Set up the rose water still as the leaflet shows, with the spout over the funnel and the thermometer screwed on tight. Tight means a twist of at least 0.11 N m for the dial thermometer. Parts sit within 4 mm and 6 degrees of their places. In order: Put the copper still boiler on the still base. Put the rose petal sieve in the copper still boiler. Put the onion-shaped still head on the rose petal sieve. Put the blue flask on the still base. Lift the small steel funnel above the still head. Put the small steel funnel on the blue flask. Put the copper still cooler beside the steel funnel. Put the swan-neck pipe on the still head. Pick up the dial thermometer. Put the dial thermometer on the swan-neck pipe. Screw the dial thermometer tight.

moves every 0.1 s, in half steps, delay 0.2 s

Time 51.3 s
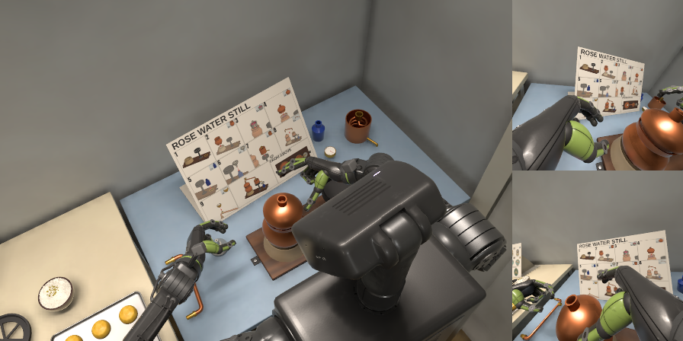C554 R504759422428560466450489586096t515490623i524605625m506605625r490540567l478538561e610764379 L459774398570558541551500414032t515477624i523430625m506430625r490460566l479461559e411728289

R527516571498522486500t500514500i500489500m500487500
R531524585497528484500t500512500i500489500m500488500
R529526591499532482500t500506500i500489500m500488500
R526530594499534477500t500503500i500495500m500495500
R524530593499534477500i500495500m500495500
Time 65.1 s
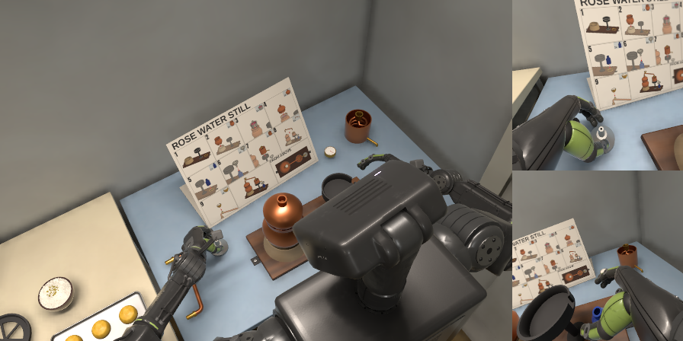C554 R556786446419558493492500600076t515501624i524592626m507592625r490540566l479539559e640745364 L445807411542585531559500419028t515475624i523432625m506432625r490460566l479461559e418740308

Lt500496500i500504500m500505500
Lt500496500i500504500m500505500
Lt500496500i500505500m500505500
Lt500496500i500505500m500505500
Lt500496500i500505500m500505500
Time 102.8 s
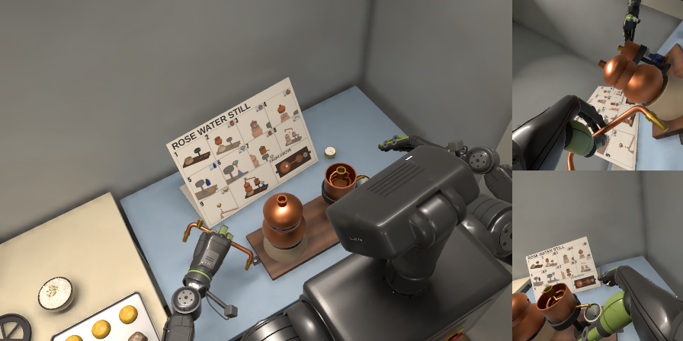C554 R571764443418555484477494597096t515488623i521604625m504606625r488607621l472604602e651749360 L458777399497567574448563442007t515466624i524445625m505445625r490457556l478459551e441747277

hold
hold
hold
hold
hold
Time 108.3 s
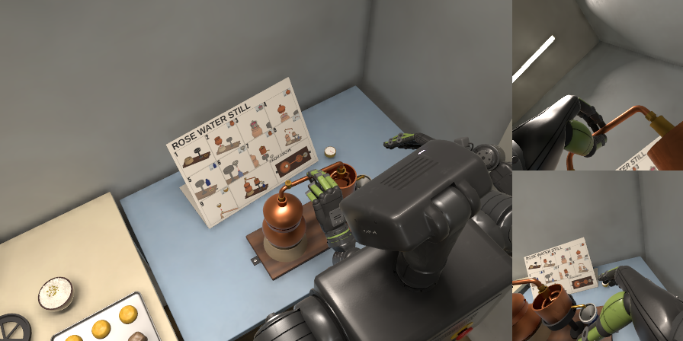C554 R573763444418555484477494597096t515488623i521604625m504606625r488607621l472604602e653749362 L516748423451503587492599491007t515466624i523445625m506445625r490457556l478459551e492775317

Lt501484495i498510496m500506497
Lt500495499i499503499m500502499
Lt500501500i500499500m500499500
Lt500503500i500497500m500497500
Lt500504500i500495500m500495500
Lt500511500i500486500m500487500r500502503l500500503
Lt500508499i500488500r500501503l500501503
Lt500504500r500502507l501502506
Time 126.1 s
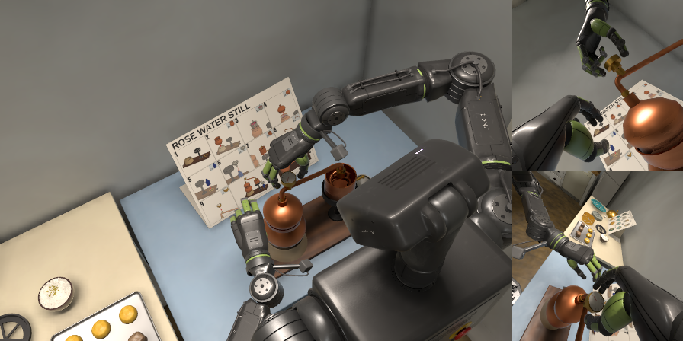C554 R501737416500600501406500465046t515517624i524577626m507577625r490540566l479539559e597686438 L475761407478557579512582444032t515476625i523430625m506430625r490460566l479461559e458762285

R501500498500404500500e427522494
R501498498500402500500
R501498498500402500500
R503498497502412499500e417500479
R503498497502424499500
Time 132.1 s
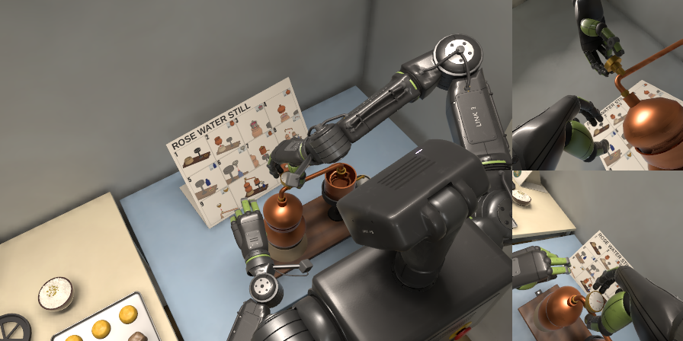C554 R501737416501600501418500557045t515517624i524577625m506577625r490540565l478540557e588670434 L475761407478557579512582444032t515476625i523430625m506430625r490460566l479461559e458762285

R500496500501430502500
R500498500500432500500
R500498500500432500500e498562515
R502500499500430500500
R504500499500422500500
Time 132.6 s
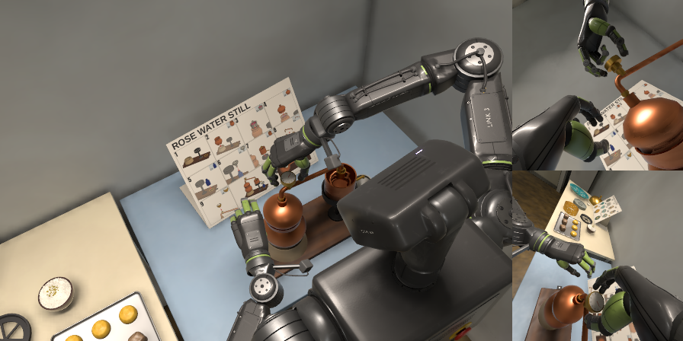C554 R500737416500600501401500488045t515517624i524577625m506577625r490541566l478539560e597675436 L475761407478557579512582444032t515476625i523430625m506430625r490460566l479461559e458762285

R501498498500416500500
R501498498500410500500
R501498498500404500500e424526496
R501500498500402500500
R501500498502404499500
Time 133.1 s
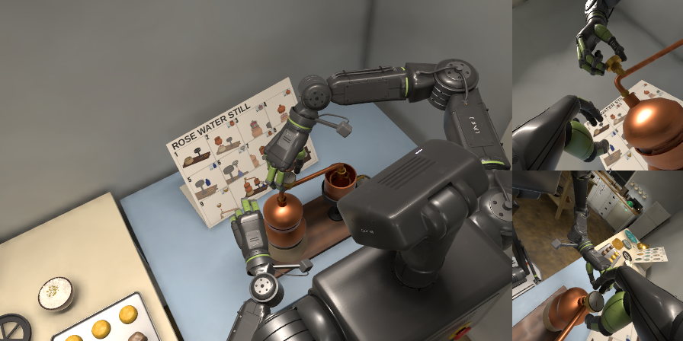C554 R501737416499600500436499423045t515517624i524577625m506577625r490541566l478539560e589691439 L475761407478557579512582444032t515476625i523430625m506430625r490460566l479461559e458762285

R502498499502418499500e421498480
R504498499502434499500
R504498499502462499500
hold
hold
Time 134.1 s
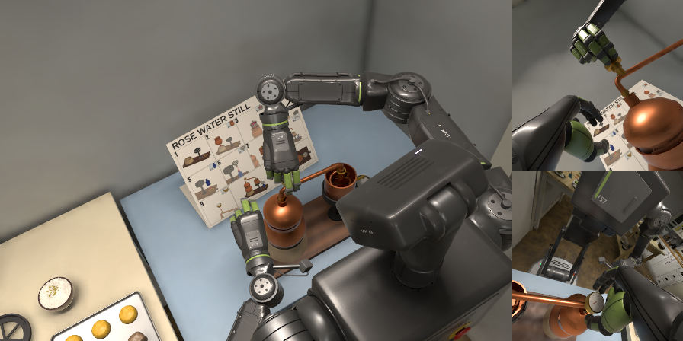C554 R501737416499600499517499401045t515517624i524577625m506577625r490541566l478539560e566693434 L475761407478557579512582444032t515476625i523430625m506430625r490460566l479461559e458762285

Rt500504500i500495500m500495500
Rt500504500i500495500m500495500
Rt500499500i500499500m500495500
R502498499500504500500t501505499i500498499m500499499
R502498499500512500500t501511498i499496499m500498499r500500498l501500498
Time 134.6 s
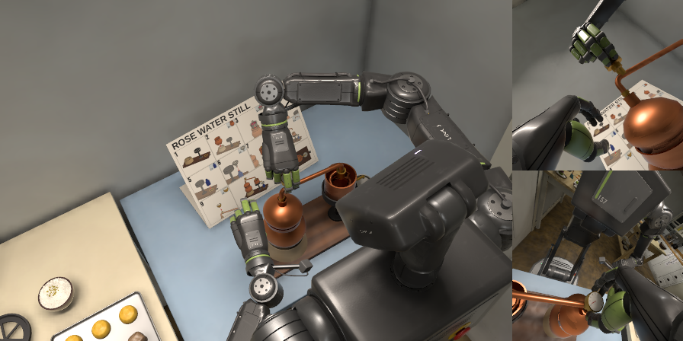C554 R501736415500600499518499402034t515521625i524570626m506570626r490541566l478539560e566693434 L475761407478557579512582444032t515476625i523430625m506430625r490460566l479461559e458762285

R504498499500530500500t502517496i499493498m500496498r500500497
R504498499500550500500m500494498l501500497
R504498499501574502500i499492498m500493498r500500497e570496519
R502498499501592502500r500500497l501500498
R502498499499600502500l500500498e589482513
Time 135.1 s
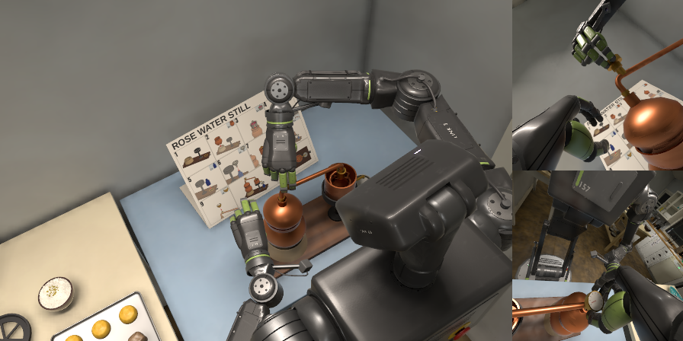C554 R500737416500600500488500401032t515523624i524570625m506570625r490540563l479539557e572693436 L475761407478557579512582444032t515476625i523430625m506430625r490460566l479461559e458762285

R502500499499600502500r500500497l500500498
R502500499501594502500
R502498499501588502500r500501497l500501498e552444493
R501498498501580502500
R501498498500574500500e514434485
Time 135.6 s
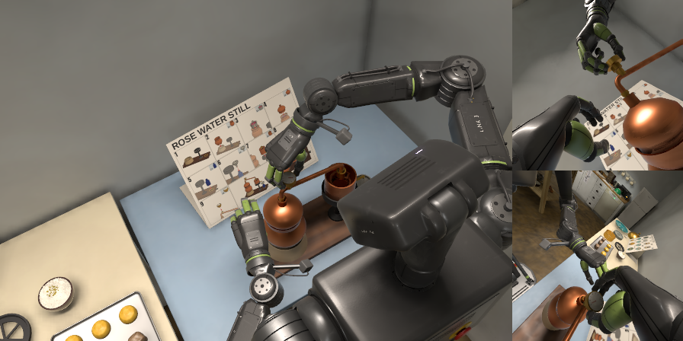C554 R501737416500600500415500448032t515523624i524570625m506569625r490540559l479540554e593687439 L475761407478557579512582444032t515476625i523430625m506430625r490460566l479461559e458762285

R501498498500568500500r500501498l500501498
R501500498500568500500e493462490
R501498498500570500500e482488497
R500498500500574500500r499502499
R500500500500582500500
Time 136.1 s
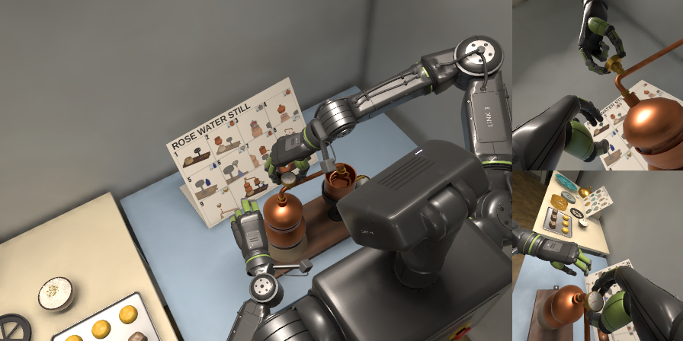C554 R501737416500600501401500513032t515523624i524570625m506569625r490542556l478541551e597672435 L475761407478557579512582444032t515476625i523430625m506430625r490460566l479461559e458762285

R499500498500592500500
R499498498500598500500e413474480
R501498498500602500500
R502500499500602500500e403482468
R502500499499600498500
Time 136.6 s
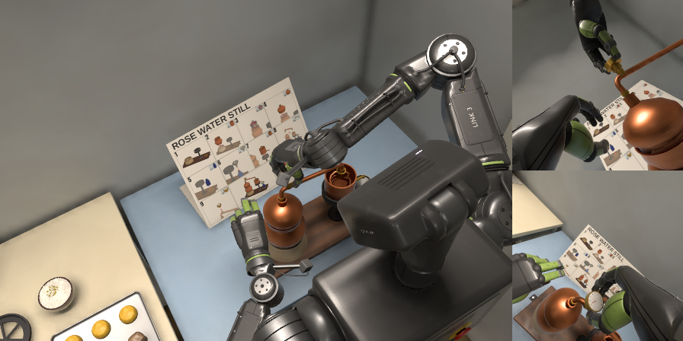C554 R501737416500600501443500582032t515523624i524570625m506569625r489543556l478541551e582668433 L475761407478557579512582444032t515476625i523430625m506430625r490460566l479461559e458763285

R501498498501586498500
R503498497501566498500
R503500497499538498500
hold
hold
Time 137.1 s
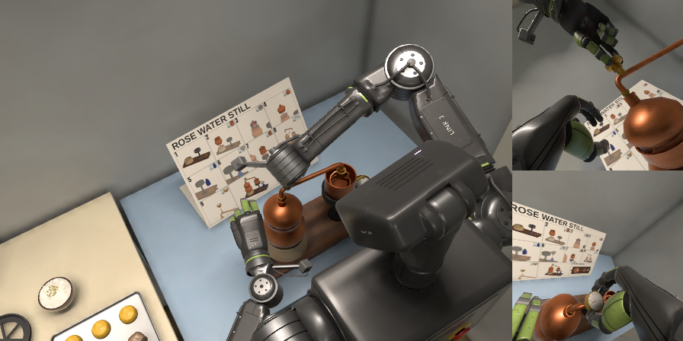C554 R500737416501600501516499599032t514523624i524570625m506569625r489543556l478541551e561666426 L475761407478557579512582444032t515476625i523430625m506430625r490460566l479461559e458762285

R504498499500502500500
hold
hold
hold
R503500497t501511498i499494499m500495498
R503500497500498500500t500504500i500498500m500498500
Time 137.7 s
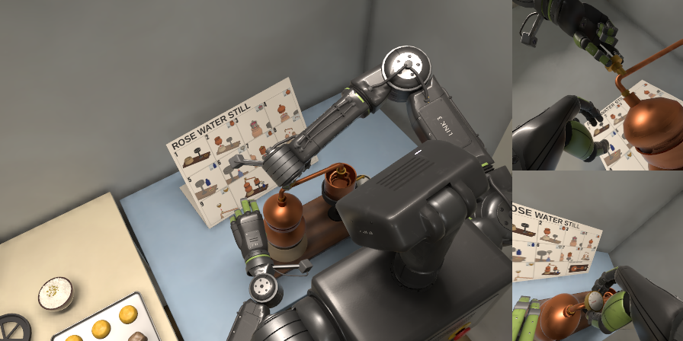C554 R501737416502600501519499598032t515523624i524570625m506569625r489543556l478541551e560667425 L475761407478557579512582444032t515476625i523430625m506430625r490460566l479461559e458762285

Rt500499500i500501500m500501500
R502498499498498501500t500497500i500503500m500503500
R502500499498494501500t500495500i500505500m500505500
R502500499500476500500t500495500i500506500m500507500r500498504l500500503
R502498501500452500500i500504500m500505500r500499503l500499503e538490514
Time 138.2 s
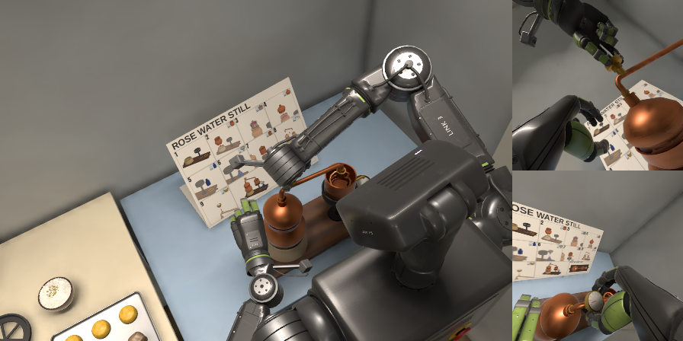C554 R501737416502600500517499599036t515521624i524572625m506572625r489543556l478541551e560667425 L475761407478557579512582444032t515476625i523430625m506430625r490460566l479461559e458762285

R504496501501428502500m500502500r500498507l501498506
R504496499501410502500r500499504l501499503
R504498499500404500500r500500504l500500503e588510530
R502498499500404500500r500500502l500500502
R501498498500402500500r500500502
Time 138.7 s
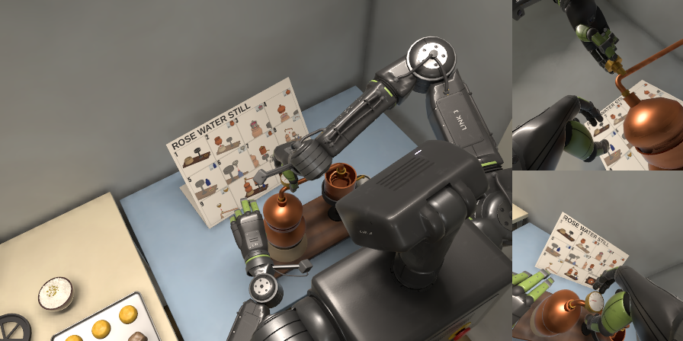C554 R500737416501600501458500591046t514516624i524577625m506577625r490541562l478540556e572666430 L475761406478557579512582444032t515476625i523430625m506430625r490460566l479461559e458762285

R501498498498404501500r500500502e582526517
R502498499499414502500r500500502l501500501e565514508
R502496499499422502500r500499501
R501496498498428501500r500499501
R500498500501430502500
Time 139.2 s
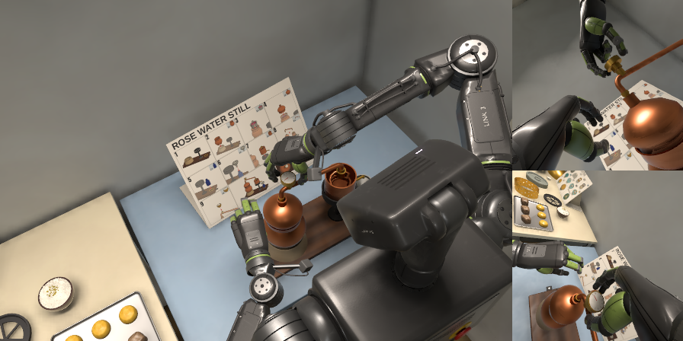C554 R501737416501600501403500526046t514516624i524577625m506577625r490541565l478540559e594671435 L475761407478557579512582444032t515476625i523430625m506430625r490460566l479461559e458762285

R500498500501430502500e504554513
R502498499500426500500e495588518
R504500499500418500500e473590514
R504500499500412500500
R501498498500406500500
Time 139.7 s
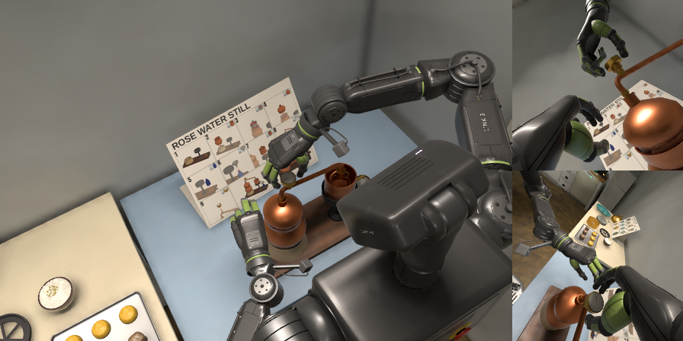C554 R501737416500600500409500458046t514516624i524577625m506577625r490540566l479540559e597684438 L475761407478557579512582444032t515476625i523430625m506430625r490460566l479461559e458762285

R499498496500402500500
R501500498502402499500
R501500498502410499500e416502483
R501498498502426499500e432486483
R502498499502450499500
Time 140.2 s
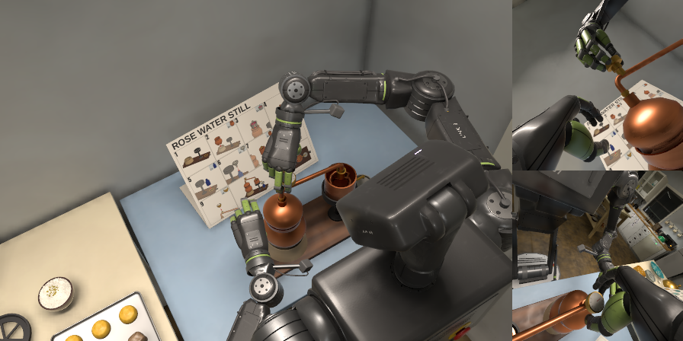C554 R501737416499600499476499403046t514516624i524577625m506577625r490540566l479540559e580696438 L475761407478557579512582444032t515476625i523430625m506430625r490460566l479461559e458763285

R504498499502478499500
hold
hold
hold
R502498499t501505500i500495500m500495500
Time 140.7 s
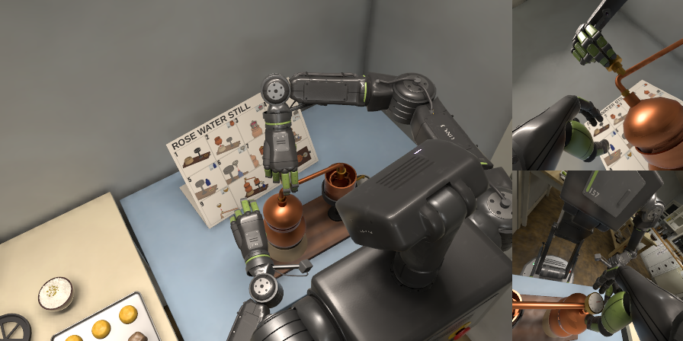C554 R501737415499600499506499400046t514516624i524577625m506577625r490540566l479540559e569695435 L475761407478557579512582444032t515476625i523430625m506430625r490460566l479461559e458762285

R501498502501498498500
Rt500505500i500495500m500495500
R502498499500500500500t500504500i500495500m500495500
Rt500504500i500495500m500495500
Rt500499500i500495500m501500500
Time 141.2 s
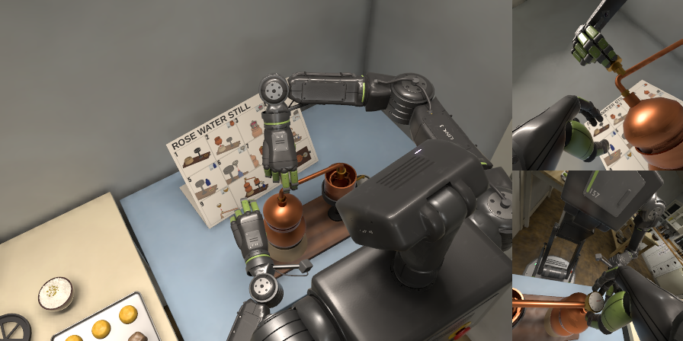C554 R501737416500600499507499400036t515521624i524572625m506572625r490540566l479540559e568695435 L475761407478557579512582444032t515476625i523430625m506430625r490460566l479461559e458762285

R504498499500504500500t500502500i499499500m500499500
R504498499500512500500t501509498i499498499m500496498r500500499l500500499
R502498499500528500500t501515497i499496499m500493498r500500497l500500497e525496507
R502498499500548500500t501511498m500495498
R504498499501572502500m500494498r500500497l501501497
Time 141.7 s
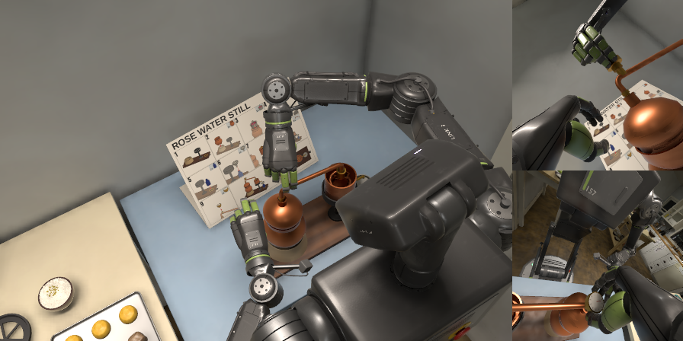C554 R501737416500600499496499400032t515523624i524569625m506570625r490540565l478540558e571694436 L475761407478557579512582444032t515476625i523430625m506430625r490460566l479461559e458762285

R504498499501588502500r500500497l501501498e582492515
R502498499501596502500t501512498i499494499l501501498
R502498499501596502500t502513497m500493498r500500497l500500498e578470504
R501498498499588502500t502515497i499493498l500500498
R501498498501582502500m500492498r500501497l500500498e546442493
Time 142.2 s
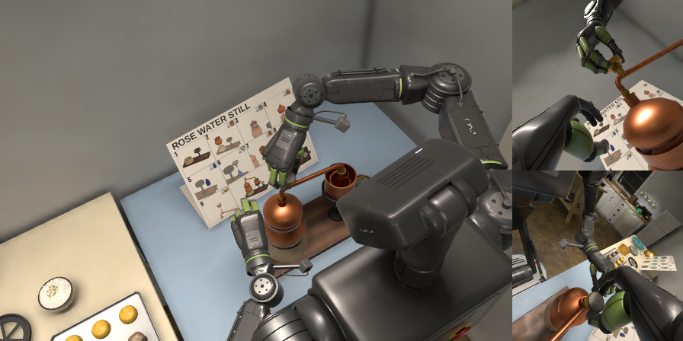C554 R501737416500600500431500428032t515523624i524569625m506570625r490540561l479541554e588692439 L475761407478557579512582444032t515476625i523430625m506430625r490460566l479461559e458762285

R499498498501578502500t502514497l500501498
R501498498501572502500r500501498
R501498498500570500500e498442486
R499498498498572501500
R500498500498572501500r500501499l500500499e476460488
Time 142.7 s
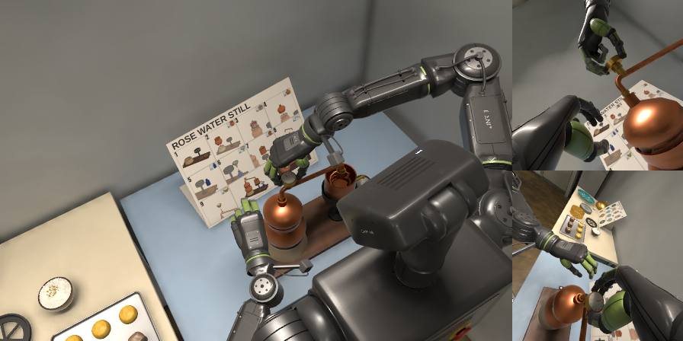C554 R501737416500600501400500493031t515523624i524569625m507570625r490541557l478541552e598679437 L475761407478557579512582444032t515476625i523430625m506430625r490460566l479461559e458762285

R502498499500574500500
R502498499500586500500
R499498498500596500500r500502499
R500498500500598500500e407472475
R502498499500598500500
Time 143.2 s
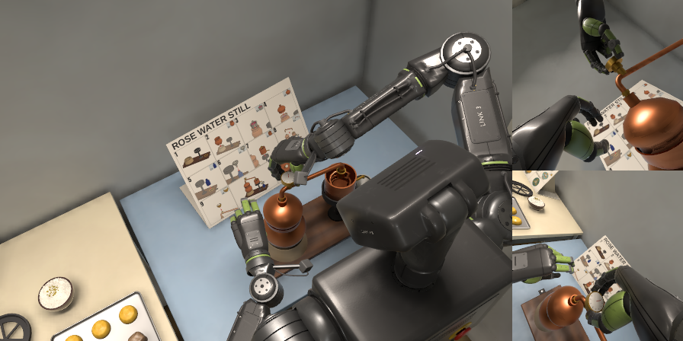C554 R501737416500600501422500563031t515523624i524569625m507570625r490542556l478542551e589668434 L475761407478557579512582444032t515476625i523430625m506430625r490460566l479461559e458762285

R502498499502600499500
R501498498500594500500e415496467
R503498497500578500500
R503498497500558500500
R503498497499530498500
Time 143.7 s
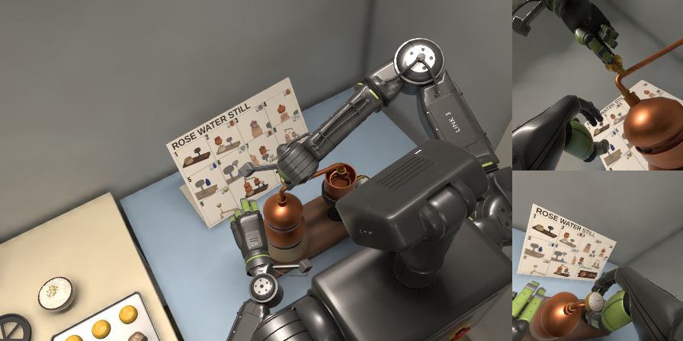C554 R500737416501600501500499600031t515523624i524569625m507570625r490544556l478542551e565664427 L475761407478557579512582444032t515476625i523430625m506430625r490460566l479461559e458762285

R504498499499508498500
hold
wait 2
R501498498t501511498i499495499m499494498
Rt500504500i500498500m500498500
R502498499499498502500t500499500i500501500m500501500
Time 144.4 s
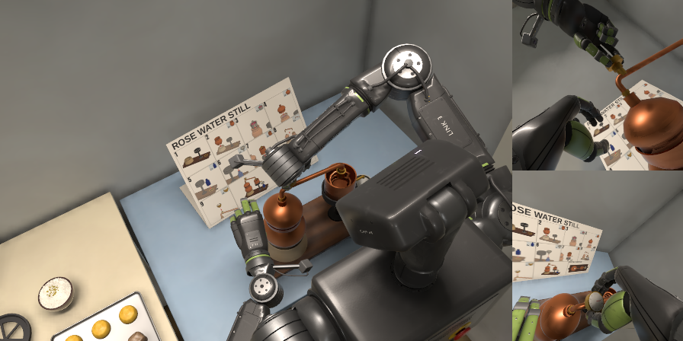C554 R501737416502600501519499598031t515523624i524569625m507570625r490544556l478542551e559665424 L475761407478557579512582444032t515476625i523430625m506430625r490460566l479461559e458762285

Rt500497500i500503500m501503500
R504500499500496500500t500495500i500505500m500505500
R504498499500472500500t500494500i500507500m500507500r500498504l501499504
R502498501500444500500t500497500i500505500m500505500r500499503l500499503
R504498501500420500500m500502500r500498507l501498506e566494524
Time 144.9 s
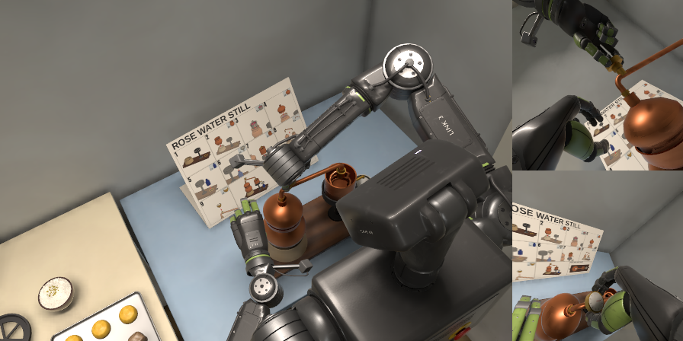C554 R501737416501600501517499598038t515520625i524572625m507573626r490544556l478542551e560665424 L475761407478557579512582444032t515476625i523430625m506430625r490460566l479461559e458762285

R504498501500402500500r500499504l500499503
R504496499500394500500r500500504
R503498497499394502500r500500502l500500502e598522527
R501498498499400502500r500500502
R501496498501406502500e572514510
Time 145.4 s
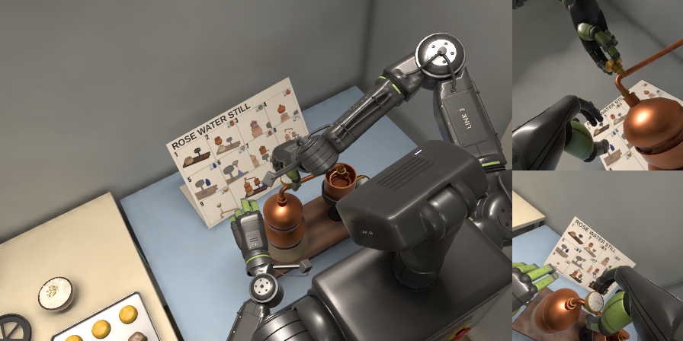C554 R501737416502600501443500582046t515517625i524577625m506577626r490541563l478539556e579666432 L475761407478557579512582444032t515476625i523430625m506430625r490460566l479461559e458762285

R501498498500416500500r500499502l500500502
R500496500499426502500
R500498500499430502500l501500501
R502498499501430502500e513552515
R502498499500430500500e502580520
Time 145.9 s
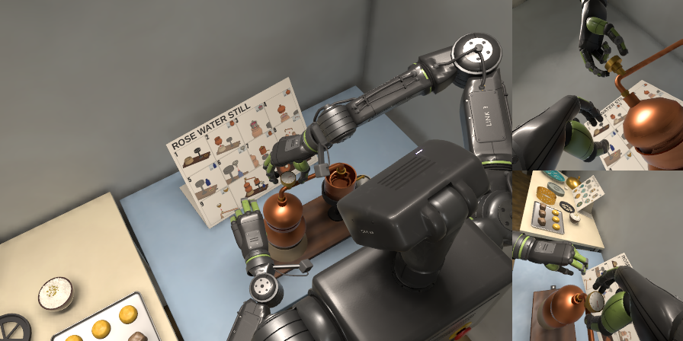C554 R501737416500600501401500512046t515517625i524577625m506577626r490540566l478539559e596671435 L475761407478557579512582444032t515476625i523430625m506430625r490460566l479461559e458762285

R502500499500430500500e485600519
R502500499500418500500e464596513
R504500499500406500500
R501498498500398500500
R501498496502394499500
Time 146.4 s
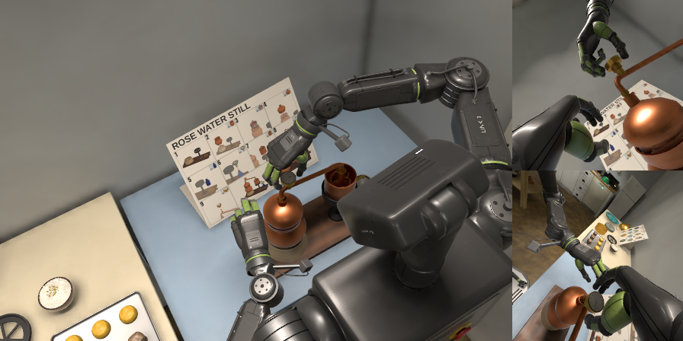C554 R501737416499600500421499438046t515517625i524577625m506577626r490540566l479539559e591694439 L475761407478557579512582444032t515476625i523430625m506430625r490460566l479461559e458762285

R501498496502402499500e408506486
R501498498502418499500e421488482
R502498499502448499500
R502498499502478499500
hold
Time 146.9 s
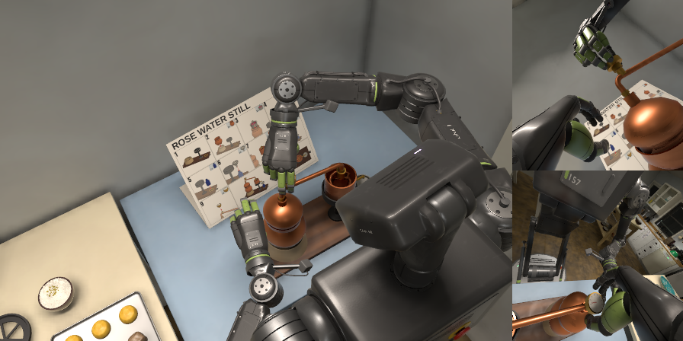C554 R501737416499600498491498400046t515517625i524577625m506577626r490540566l479539559e573696437 L475761407478557579512582444032t515476625i523430625m506430625r490460566l479461559e458762285

hold
Rt500502500i500499500m500498500
R502498499500498500500t500505500i500495500m500494500
Rt500505500
Rt500505500i500495500m500494500
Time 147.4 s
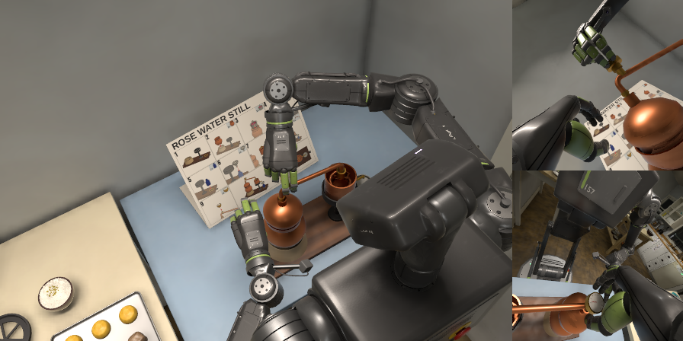C554 R501737416499600499500499400045t515517625i524577625m506577626r490540566l479539559e570696436 L475761407478557579512582444032t515476625i523430625m506430625r490460566l479461559e458762285

Rt500505500i500495500m500494500
Rt500499500i500495500m500497500
Rt500499500i500495500m500499499
R504498499502504499500t500506499i499499500m500497499
R504498499502512499500t501513497i499498499m500495498r500500498l500500498
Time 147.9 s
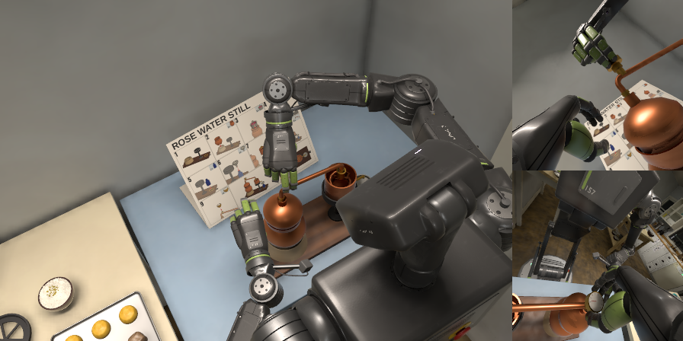C554 R501737416500600499501499400034t515521625i524570626m506570626r490540566l479539559e570696436 L475761407478557579512582444032t515476625i523430625m506430625r490460566l479461559e458762285

R502498499500530500500t501515497i499498499m500494498r500500497e525494507
R502498499500552500500t501512498i500496499l500500497
R502498499501578502500r500500497
R502498499501596502500r500500497l501501498e588490514
R504498499499600502500t501513497i499495499m499493498l501501498
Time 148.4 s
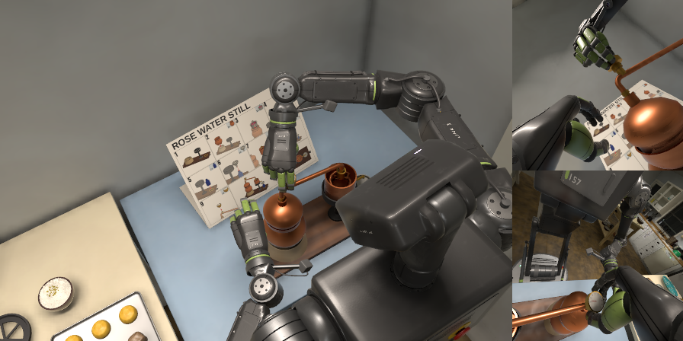C554 R501737416500600500479500402032t515522624i524569625m507570626r490540563l479539557e576695437 L475761407478557579512582444032t515476625i523430625m506430625r490460566l479461559e458762285

R502498499501600502500t502515497i499494499m499492498r500500497l500501498e573460501
R502498499501592502500m499491498l500500498e553442495
R501498498501580502500r499500497l500500498
R501498498501574502500m500491497r499501498l500501498
R499498498498574501500e503444489
